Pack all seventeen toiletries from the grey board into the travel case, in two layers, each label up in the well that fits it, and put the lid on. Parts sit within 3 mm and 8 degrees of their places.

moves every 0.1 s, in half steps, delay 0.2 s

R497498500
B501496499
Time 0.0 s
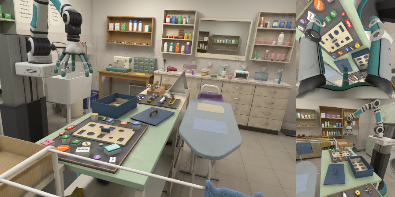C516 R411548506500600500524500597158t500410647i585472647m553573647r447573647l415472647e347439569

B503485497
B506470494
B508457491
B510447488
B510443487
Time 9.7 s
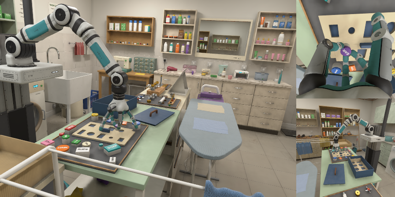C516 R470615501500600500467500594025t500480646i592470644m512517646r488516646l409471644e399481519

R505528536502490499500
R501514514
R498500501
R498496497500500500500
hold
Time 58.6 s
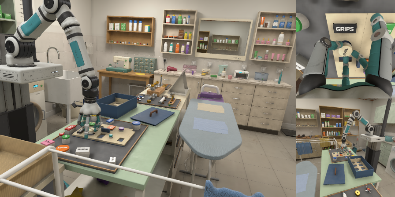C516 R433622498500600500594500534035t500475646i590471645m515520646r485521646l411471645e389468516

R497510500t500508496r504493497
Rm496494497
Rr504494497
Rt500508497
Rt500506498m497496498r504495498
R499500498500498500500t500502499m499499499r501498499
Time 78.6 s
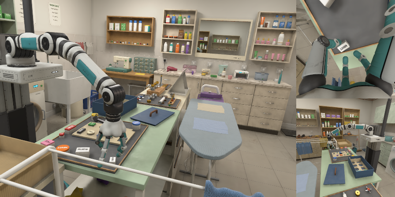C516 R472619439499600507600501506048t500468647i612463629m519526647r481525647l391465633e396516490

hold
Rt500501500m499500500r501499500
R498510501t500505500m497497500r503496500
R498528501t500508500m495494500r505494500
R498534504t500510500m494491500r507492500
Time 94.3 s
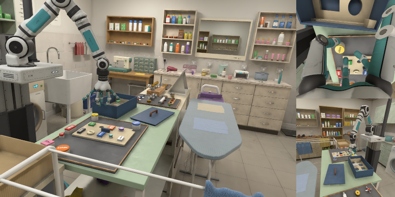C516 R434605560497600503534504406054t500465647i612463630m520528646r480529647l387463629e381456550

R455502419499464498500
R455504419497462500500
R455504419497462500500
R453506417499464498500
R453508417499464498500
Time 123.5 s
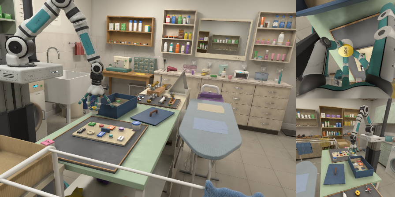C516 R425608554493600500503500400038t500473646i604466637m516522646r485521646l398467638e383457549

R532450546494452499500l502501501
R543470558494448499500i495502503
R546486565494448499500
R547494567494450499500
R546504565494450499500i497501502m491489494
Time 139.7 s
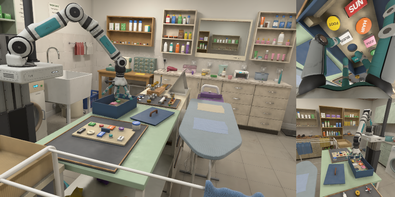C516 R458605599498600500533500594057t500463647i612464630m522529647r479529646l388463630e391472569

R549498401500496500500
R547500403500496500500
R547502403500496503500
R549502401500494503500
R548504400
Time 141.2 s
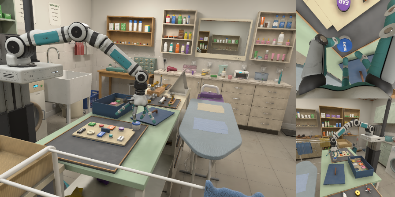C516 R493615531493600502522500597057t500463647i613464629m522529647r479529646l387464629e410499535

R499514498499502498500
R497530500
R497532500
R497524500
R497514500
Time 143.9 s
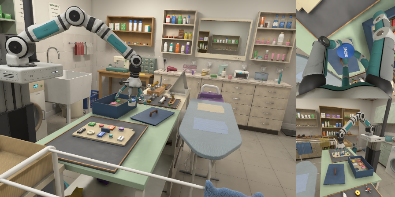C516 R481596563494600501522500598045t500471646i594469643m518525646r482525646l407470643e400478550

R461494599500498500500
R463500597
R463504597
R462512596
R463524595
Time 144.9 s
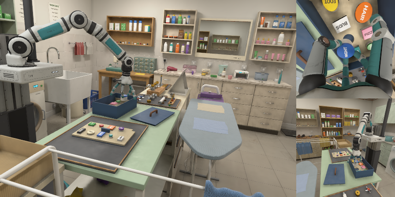C516 R464606614494600501520501598045t500471646i589471645m518525646r482525646l411471645e394480575

R496538501
hold
R497496500
hold
R497498500500498500500
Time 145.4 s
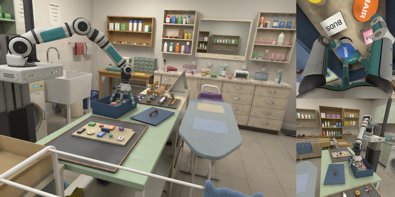C516 R463618616494600501520500598045t500471646i589471645m518525646r482525646l411471645e397489579

R498506497501498502500t500512495m493490495r507491496
R498514497t500511496m494491496r507492496
R498522497t500510496r506492496
R497524500m494492496r506493497
R497514500t500510496
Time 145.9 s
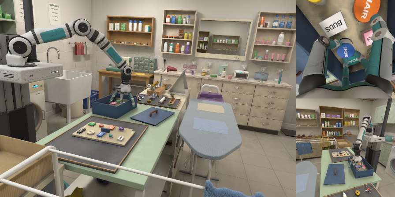C516 R463620616493600501519500598045t500470646i589471645m518525646r482525646l411471645e398491579

R497502500r505493497
hold
Rm495493497
Rt500507498m496494498r504495498
R497498500500498500500t500502499m499498499r501498499
Rt500499500m500501500r500501500
hold
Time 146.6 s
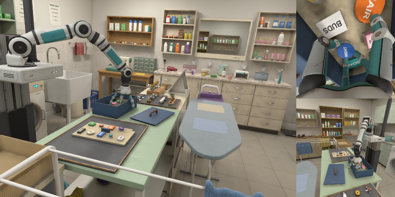C516 R463623617493600501519500598045t500470646i589471645m518525646r482525646l411471645e399493580

R498498497m500501500r500501500
Rt500499500m501501500r499501500
Rt500496500i503499499m502502500r498503500l497499499
Rt500495500i510497495m503504500r497504500l490497495
R497492500i513496492m502503500l487496493
R497466500i513496492r499502500l487496492
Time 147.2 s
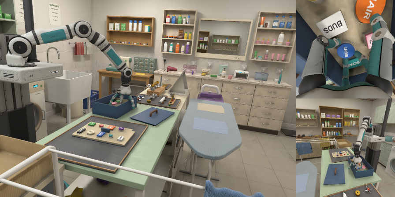C516 R463623616493600501518500598052t500466647i591470644m520527647r480528646l409470644e399494580

R497438492t500499500i512496491l488496491
R495428464502502499500i511496492l490497492
R491438432l492497494
R490454410499502498500i505498496
R489470401499502498500l497499498
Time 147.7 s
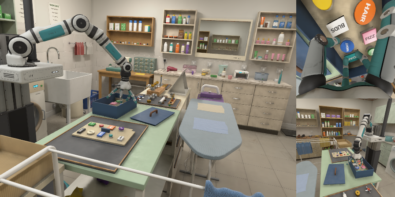C516 R462612612494600502519499598058t500463647i609464632m522530647r479530646l391465632e396485577

R486480398499502498500
R487486395499502498500
R488488397499502498500
R488490397499504498500
R487492395
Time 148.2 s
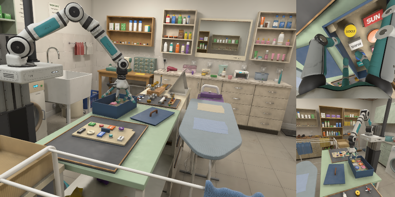C516 R460606585495600502521499598058t500463647i612463630m522530647r479530646l388464630e393472564

R487496395497502500500
R490496396499502498500
R488496397499502498500
R487498395499502498500
R487500395499502498500
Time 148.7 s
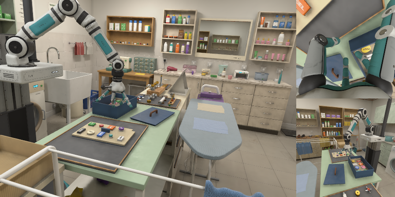C516 R457605557497600502523499597058t500463647i612463630m522530647r479530646l388464630e391466550

R488502397499502498500
R488502397499502498500
R488506397498504497500
R488510397
R486518398
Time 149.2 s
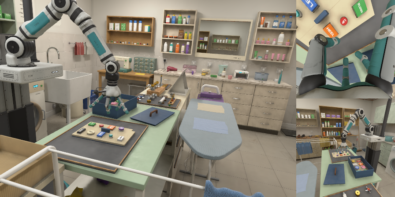C516 R454605530498600502525499597058t500463647i612463630m522530647r479530646l388464630e390464536

R488528404499502498500
R491542432
R494548462
R495532486
R498510497
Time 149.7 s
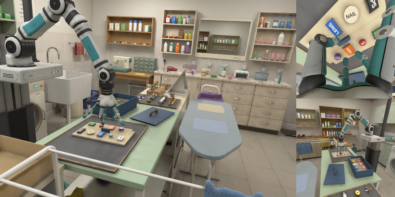C516 R452613507499600501527499596058t500463647i612463630m522530647r479530646l388464630e392469523

hold
hold
R497500500499502498500t500502500m499499500r500499500
R500502500t500506500m497496500r502496500
R498504501t500509500m495493500r504493500
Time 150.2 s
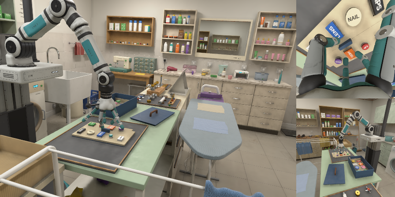C516 R451616506500600501527500596058t500463647i612463630m522530647r479530646l388464630e394471522

R497506500t500511500m493491500r506491500
R497512500t500511500m493490500r507491500
R499520498t500506500m493491500r507491500
R499524498t500505500m497495500r503496500
R497524500t500504500m497496500r503496500
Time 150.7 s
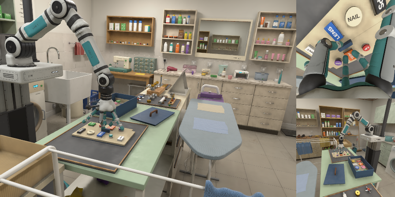C516 R452619506500600500528500596033t500477647i612463630m515520647r485521647l388464630e394473522

R497514500t500504499m498498499r501498499l499500499
Rt500507497i498501502m496495497r503495498l501500501
Rt500501500i501500499m499499500r501500500l499500499
R496498498t500499501i501500499r501500501l498499498
Rt500497501m501502501
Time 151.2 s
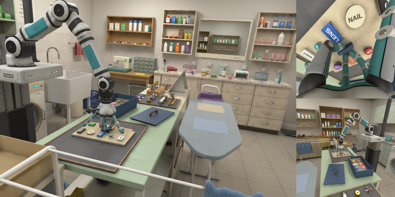C516 R452623506500600500528500596018t500484645i611464631m510513646r489515646l389464631e397476521

Rm501501500
Rt500504500m498497500r501497500l499500499
Rm497496500r503495500
Rt500505500m497496500
Rt500505500m497495500r504495500
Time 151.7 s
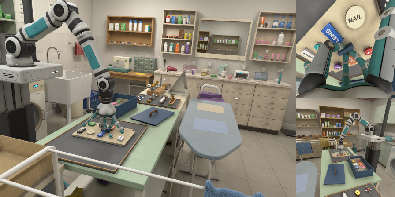C516 R452623506500600500528500596018t500483647i611464631m510514647r490514647l388463630e397476521

Rt500500499m497495500r504495500
Rt500502499m499498499r501498499
Rt500513492i500500499m493490492r507490492l500500499
Rt500525484i497501502m488483485r512483485l503501502
Rt500531477i495502505m484478480r516478480l505502504
Ri495502504l505502504
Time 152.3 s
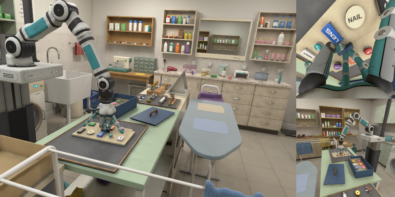C516 R452623506500600500528500596010t500486647i611464631m507510647r493510647l389464631e397476521

Ri496501503l504501503
Ri496501503m486478481r514478481
R497478500500502500500i494502504
R498444501500504500500i496501503l499500500
R498418514499514498500
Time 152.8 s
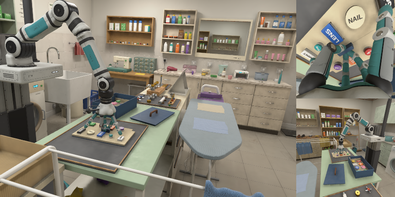C516 R452624506500600500528500596007t500488646i603467638m506509646r494510646l401468640e397476521

R497410540500532500500i498501501
R497420567501544502500i501500500l501500500
R497436587500546500500i501500499l503501502
R497454600500546500500i498501501m486477481r513477481l504501502
R496466605501546502500l504501502
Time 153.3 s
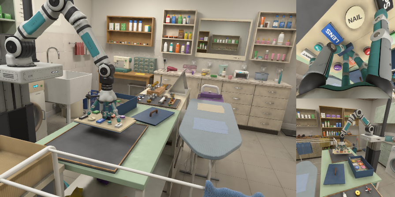C516 R451605514500600500547500588007t500488646i598468641m506509646r494509646l401468640e388463528

R497474607501548502500
R497480607502548499500i496501502l503501502
R496482608502546499500l504501502
R496484608503546500500
R496488608503548500500i497501501m487477481l501501500
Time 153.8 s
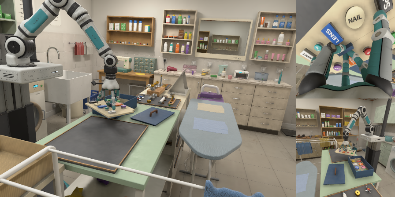C516 R452597542500600499580500560007t500488646i595469642m506509646r494509646l406469643e384458542

R496490608501548502500i497501501l501501500
R496492608500546500500i497501501l502501501
R496492608502546499500
R496494608502546499500
R496496608503548500500
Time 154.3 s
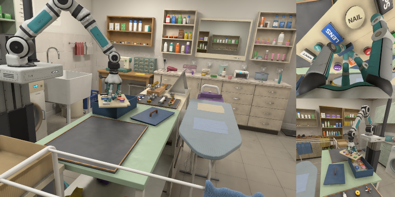C516 R451595572500600499598500521007t500488646i590471644m506509646r494509646l410471645e383458556

R496498608503548500500
R497500610502546499500
R496510595502542499500
R497522572502534499500
R497522542503522500500
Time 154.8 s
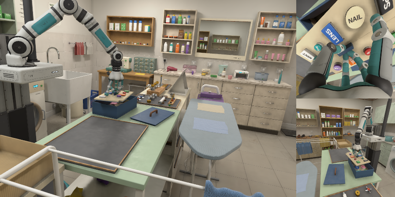C516 R451595602500600499597500477007t500488646i590471645m506509646r494509646l411471645e383463569

R498510517
R498498501502502499500
R498494497
hold
R498500497m488476481r512477482
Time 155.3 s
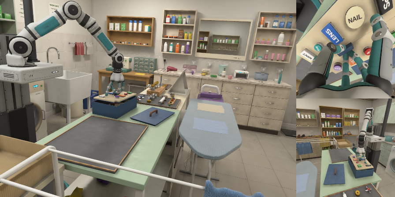C516 R451599612500600500592500461007t500488646i590471645m506509646r494509646l411471645e385468575

R498506494502500499500
R497510492503500498500
R496510495
R496506501
R495502506
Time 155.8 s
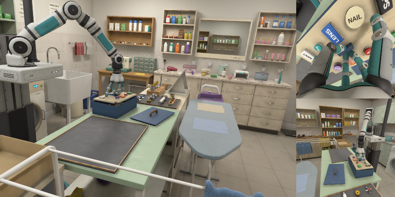C516 R451601612501600501592500461007t500488646i590471645m506509646r494509646l411471645e385468575

R494502505
R496504501501500502500
R498506497504500502500
R499504496
R499504496503500500500
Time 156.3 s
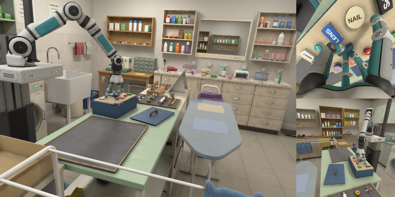C516 R450603613501600501592500461007t500488646i590471645m506509646r494509646l411471645e386469576

R499506496
R498506497r511476481
hold
hold
R498496497
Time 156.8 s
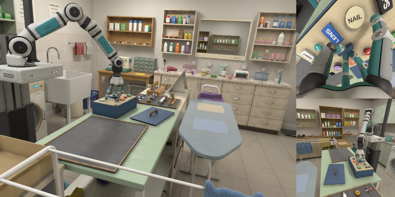C516 R451606612500600503592501461007t500488646i590471645m506509646r494509646l411471645e387471575

hold
hold
R497506500
R497518500
R497522500
R499520498
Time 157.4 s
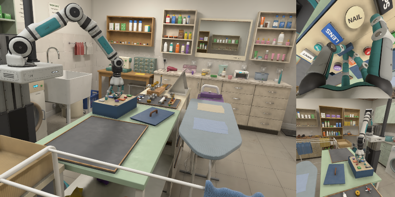C516 R451607612500600503592501461007t500488646i590471645m506509646r494509646l411471645e388471576

R499514498
R496512498m489476481
hold
hold
R499496498
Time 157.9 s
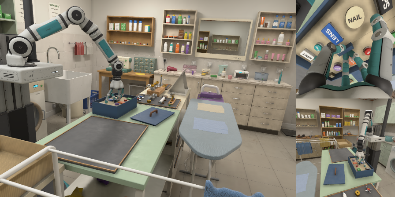C516 R451613612500600503592501461007t500488646i590471645m506509646r494509646l411471645e390475577

hold
R499498498t500523484m490482486r509482487
Rt500508495m497493496r503493496
R497498500500498500500t500499500m501500500r500501500
hold
R496498498500500500500m501501500r500501500
Rt500500499r499500499
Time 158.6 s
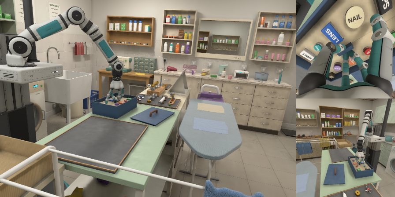C516 R451613612500600503592501461009t500486647i590471645m507510646r493510646l411471645e390475577

Rt500498499m502502499r498502499
Rt500495499i508497496m504504499r496504499l492497496
Rt500495500i515495491m504505500r495505500l487496492
R497498500t500497501i516495490r497503501l484495489
R497492500t500500501i514496490m501502501l485495489
R499466498i510497493l488496491
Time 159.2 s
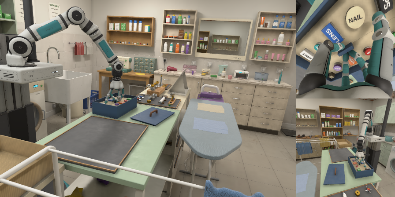C516 R451613612500600503592502461020t500481646i596469641m510514646r490514646l405469642e390475577

R506442491500502500500i506498495
R531452464500504500500i503499497m500499500l496499497
R558478437498504501500
R574496425498504501500i503499497
R575500424499506498500i502499498
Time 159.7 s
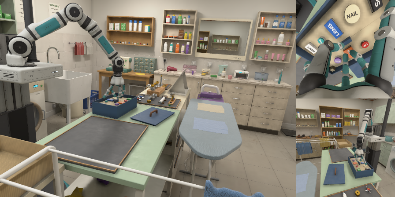C516 R453605609500600503592501460023t500481647i610464631m511516647r488516647l388464630e388471574

R573500423499506498500
R570500423i504499496
R571500425499504498500
R572500426499506498500
R571502425497506500500
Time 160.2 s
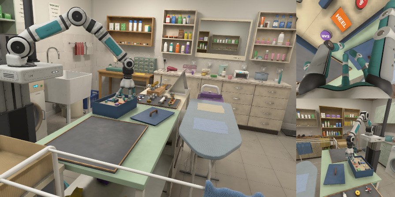C516 R473605589499600502590502456023t500481647i610464632m512515647r488516647l387464629e397478564

R573504423497506500500
R573506423499506498500
R571508425499504498500
R568512427499504498500
R564516432499504498500
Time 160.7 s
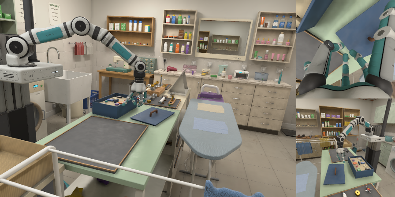C516 R494606569499600501587501451023t500481647i611465631m512515647r488516647l387464629e406492554

R549526446499504498500
R531538464499504498500
R514530482
hold
hold
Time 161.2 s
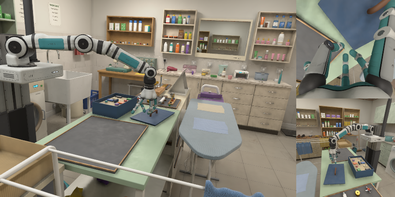C516 R509613553499600500585501448023t500481647i611465631m512515647r488516647l387464629e413516547

hold
hold
B500506500
B500517500
B500531501
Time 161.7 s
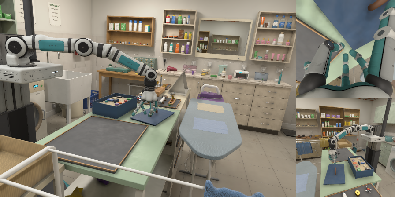C516 R509615552500600500585500448023t500481647i611465631m512515647r488516647l387464629e413518547

B499542501
R499500506 B499550501
B499553501
B499551501
B499545501
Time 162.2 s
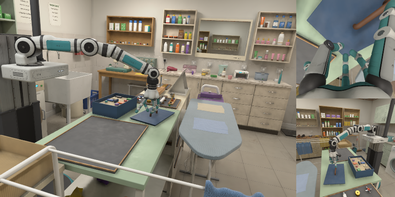C516 R514615569500600500585500448023t500481647i611465631m512515647r488516647l387464629e418518563

B500535501
B500523500
hold
hold
R495500496 B500500500
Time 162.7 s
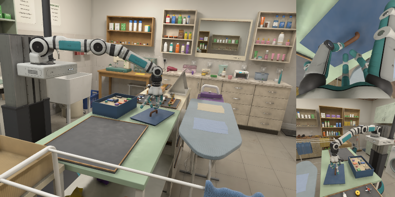C516 R521615591500600500586500448023t500481647i611465631m512515647r488516647l387464629e424518584

R496520501t500496500m502503500r498503500
R496542505
R497542502t500497500
R496528498
R495512496
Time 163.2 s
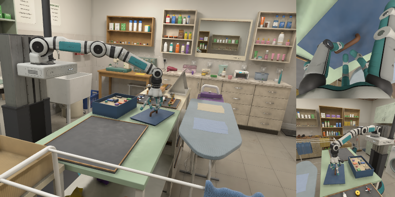C516 R521619591499600500586500448027t500478647i611465631m513517647r487517646l387464629e424523585

hold
hold
hold
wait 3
R494496499
hold
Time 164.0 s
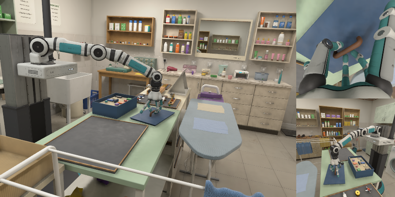C516 R521624591500600500586500448030t500477647i611465631m514518647r486518647l387464629e424527585

hold
hold
R496470498
R496448498
R497454500
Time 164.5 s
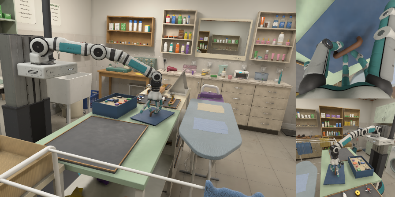C516 R520623591500600500586500448030t500477647i611465631m514518647r486518647l387464629e424526585

R494484499
hold
hold
R497514500
R500528500
